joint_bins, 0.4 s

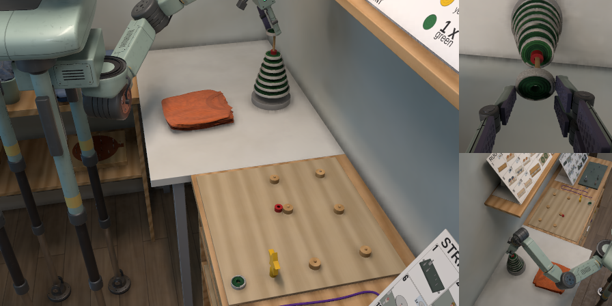R joints -74 107 62 81 86 97 157, 755 298 1091, 39 8 -92, -21 98 0, 46. Torso joints 597. Base. Camera 450 -1233 1728, 8 80 -60, 99 -10 0

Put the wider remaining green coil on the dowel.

129 128 129 124 129 127 131 76 128 128 128 128
